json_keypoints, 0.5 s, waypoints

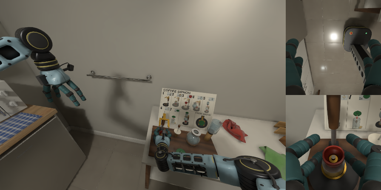R 564 -34 894, 94 -1 -34, -1 -100 0, 43, tips 19 -30 131, 19 29 131, -19 26 131, -19 -26 131. L 403 407 1230, 0 0 -100, 0 -100 0, 112, tips 19 66 131, 19 -66 131, -19 -66 131, -19 66 131. Base. Camera 141 19 1474, 81 16 -56, 20 -98 0
{"right": {"points": [451.0, -33.4, 934.9, 563.9, -2.8, 893.8, 563.6, -65.4, 894.0], "thumb": [18.6, -29.9, 131.3], "index": [18.6, 29.0, 131.3], "middle": [-18.6, 26.1, 131.0], "ring": [-18.6, -26.1, 131.1]}, "left": {"points": [403.4, 407.2, 1350.4, 403.1, 341.1, 1230.5, 403.1, 472.8, 1230.3], "thumb": [18.6, 66.1, 131.0], "index": [18.6, -66.1, 131.0], "middle": [-18.6, -66.1, 131.0], "ring": [-18.6, 66.1, 131.0]}, "base": [0.0, 0.0, 0.000]}

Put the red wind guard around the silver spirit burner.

{"right": {"points": [450.3, -33.8, 933.3, 563.2, 6.1, 892.1, 562.8, -75.1, 892.3], "thumb": [18.6, -38.9, 131.2], "index": [18.6, 38.9, 131.2], "middle": [-18.6, 30.9, 129.6], "ring": [-18.6, -31.3, 130.0]}, "left": {"points": [403.2, 407.3, 1350.4, 403.1, 341.3, 1230.4, 403.1, 473.0, 1230.3]}, "base": [-0.1, -0.1, 0.000]}
